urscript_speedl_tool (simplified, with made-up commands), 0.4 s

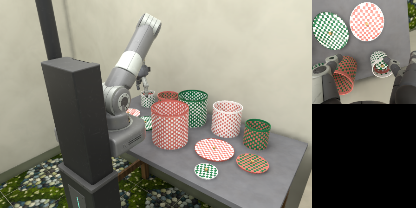R -110 557 1489, 0 100 -1, -43 1 91, 121, tips 0 -75 176, 30 125 157, 0 69 178, -30 124 157. Base. Camera 718, -1 41 91, 100 3 0

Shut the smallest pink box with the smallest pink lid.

speedl(in_tool([0.182, -0.141, 0.056, 0.00, -0.01, -1.12]), a=5)
rq_move(102)
set_thumb([0.000, 0.023, 0.000])
set_index([0.000, 0.000, 0.000])
set_middle([0.000, -0.041, -0.001])
set_ring([0.000, 0.000, 0.000])
set_base([0.000, 0.000, 0.000])
